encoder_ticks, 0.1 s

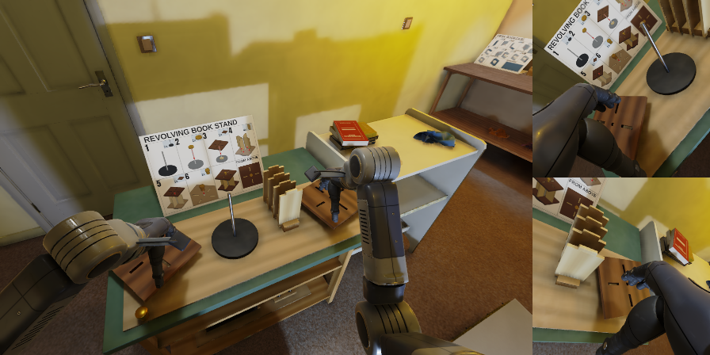R joints 8 40 -8 98 5 -101 2, 561 -209 218, 0 0 -100, 100 0 0, 96, tips 15 -12 123, 21 106 124, 4 106 125, -13 107 122, -28 104 102. L joints 60 56 -74 128 39 -98 47, 422 193 216, 0 0 -100, -100 0 0, 96, tips 15 12 123, 21 -106 124, 4 -106 125, -13 -107 122, -28 -104 102. Torso joints 613. Base. Camera 118 -7 684, 76 -5 -64, -7 -100 0
2136,2508,1961,3158,2107,904,2076,96,15,-12,123,21,106,124,4,106,125,-13,107,122,-28,104,102,2727,2687,1203,3507,2486,931,2583,96,15,12,123,21,-106,124,4,-106,125,-13,-107,122,-28,-104,102,613,0,0,2048

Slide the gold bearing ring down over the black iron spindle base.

2136,2507,1960,3159,2107,904,2076,96,15,-12,123,21,106,124,4,106,125,-13,107,122,-28,104,102,2728,2687,1203,3507,2487,931,2582,96,15,12,123,21,-106,124,4,-106,125,-13,-107,122,-28,-104,102,613,26,-40,2100
